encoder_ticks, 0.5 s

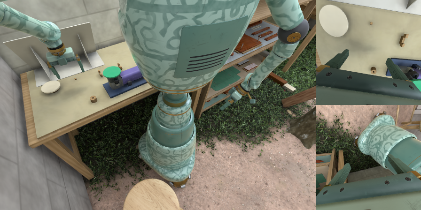R joints -32 40 -36 60 -53 27 -117, -23 -343 644, 11 44 -89, -53 78 32, 110. L joints 73 83 -116 105 86 -55 -130, 284 466 889, 0 -1 -100, 9 -100 1, 110. Torso joints 454. Base. Camera -481 254 1408, 60 -21 -77, -34 -94 -1
1689,2508,1644,2734,1440,2352,719,110,2874,2989,727,3246,3032,1426,570,110,454,0,0,2048

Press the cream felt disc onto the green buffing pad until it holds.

1688,2509,1644,2736,1440,2350,721,110,2873,2912,681,2949,3280,1517,597,110,454,0,0,2048
